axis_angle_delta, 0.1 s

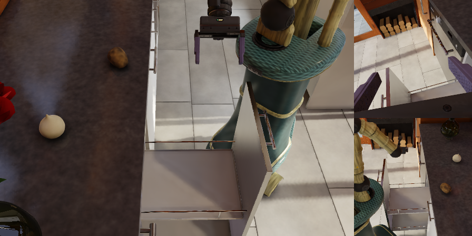R 443 43 634, 64 58 -51, 65 -76 -4, 110. Camera 1060 467 1218, -48 -46 -75, -69 72 1

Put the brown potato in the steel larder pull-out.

position: 0.2 -1.9 -0.6; rotation: -0.21 0.62 -0.75 6.0
